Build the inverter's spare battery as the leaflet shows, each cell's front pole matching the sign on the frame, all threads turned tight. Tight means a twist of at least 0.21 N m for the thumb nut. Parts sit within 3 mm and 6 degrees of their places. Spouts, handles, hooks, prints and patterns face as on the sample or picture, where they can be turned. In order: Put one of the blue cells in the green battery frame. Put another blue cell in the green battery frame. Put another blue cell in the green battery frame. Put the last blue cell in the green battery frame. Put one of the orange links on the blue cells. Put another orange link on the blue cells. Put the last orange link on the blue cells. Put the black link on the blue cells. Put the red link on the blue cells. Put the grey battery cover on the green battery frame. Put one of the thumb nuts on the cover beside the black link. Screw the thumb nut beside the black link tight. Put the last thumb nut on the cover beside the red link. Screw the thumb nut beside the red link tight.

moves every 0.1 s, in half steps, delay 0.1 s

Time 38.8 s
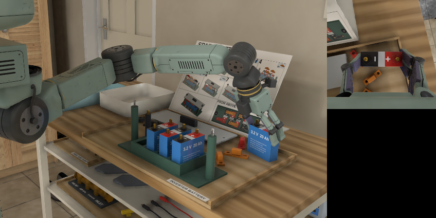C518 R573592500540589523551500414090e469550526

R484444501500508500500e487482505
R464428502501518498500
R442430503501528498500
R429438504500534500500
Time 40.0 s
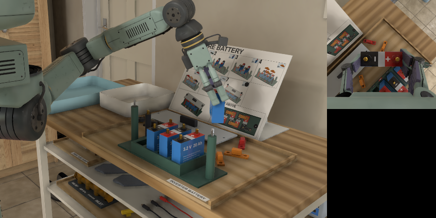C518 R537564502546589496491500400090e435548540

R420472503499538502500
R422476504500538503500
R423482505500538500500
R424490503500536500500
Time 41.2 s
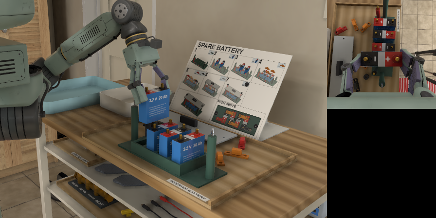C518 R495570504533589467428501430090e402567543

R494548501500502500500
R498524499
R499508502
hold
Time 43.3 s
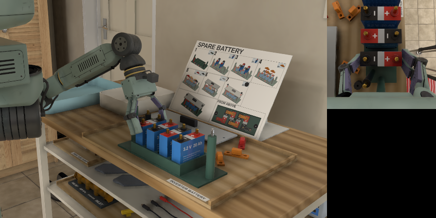C518 R493591505530589466426500433096e397582540

hold
R500468500
R503434500
R510416497500496500500
R516420494502492501460
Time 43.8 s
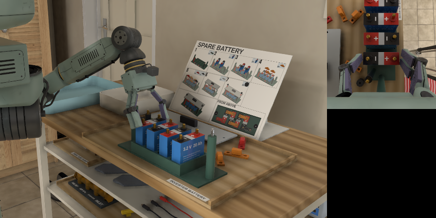C518 R493582505531589467426500433096e401573542

R527436492503486502460
R541454487504480505460
R555472485507474507460
R564484481509468509460
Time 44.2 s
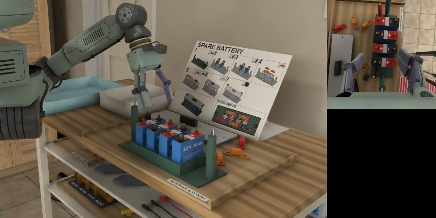C518 R499570503531591472433500426083e406562543

R568492479506466509466
R568500479506466509500
R568506479506466509500
R567510481505466511500
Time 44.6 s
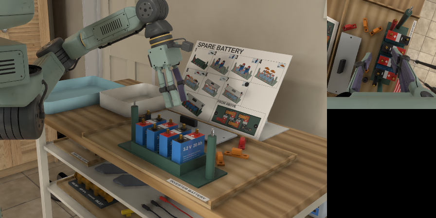C518 R513568499530594484453500412047e420547542

R567516481505466511500
R568520479503466510500
R567526478503466510500
R563532480503468510500
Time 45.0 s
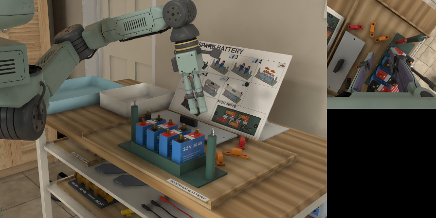C518 R528571494524597494477500403040e436537537

R553542483501472508500
R542554488500478507500
R523568494499488504500
R510576497
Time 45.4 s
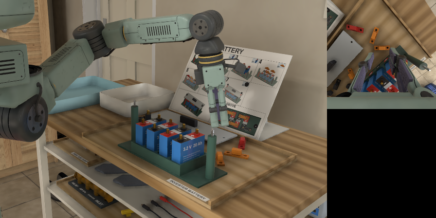C518 R540579490518598500497500400040e450534531

R500566500
R498548499
R500526500
R500510500
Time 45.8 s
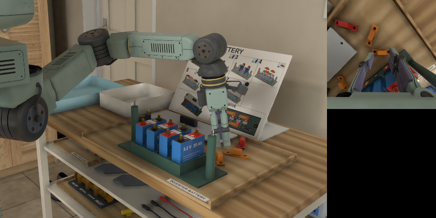C518 R541593490517599500499500400040e451540533

hold
hold
hold
R500520500
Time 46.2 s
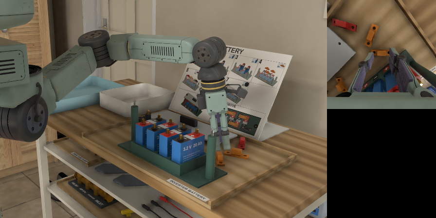C518 R541594490517599500499500400040e451541533

R500536500500500500494
R500536500
R500526500
R498514499
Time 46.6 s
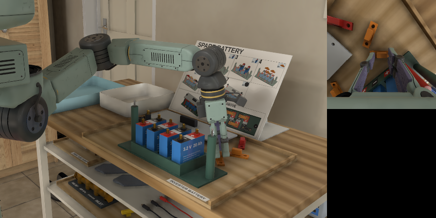C518 R541601490517599500499500400034e451544534

hold
hold
R500500500500500500481
hold
hold
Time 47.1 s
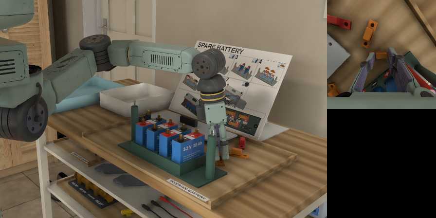C518 R541602490517599500499500400031e451544534

hold
hold
hold
hold
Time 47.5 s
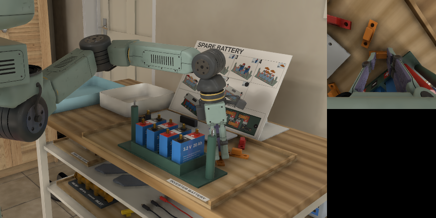C518 R541602490517599500499500400027e451544534

hold
R499462502500498500500e497490498
R496424499500496500500
R485404494500490500500
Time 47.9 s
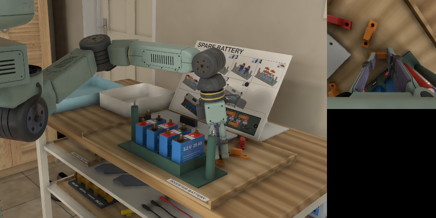C518 R541599490517598500499500400027e451543534

R475400487500484500500
R464416485500478500500e489474495
R457432482500472500500e488486499
R449446479499466502500e481474496
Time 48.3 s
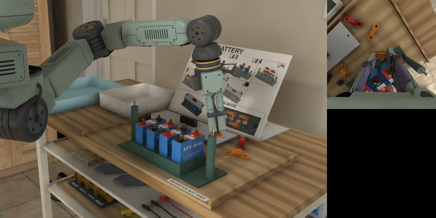C518 R535579488518598502511500401027e448534532

R444456475500464503500e474460492
R441464473502462501500e475470494
R441474473500462500500e484492501
R441482476499462502500e483494503
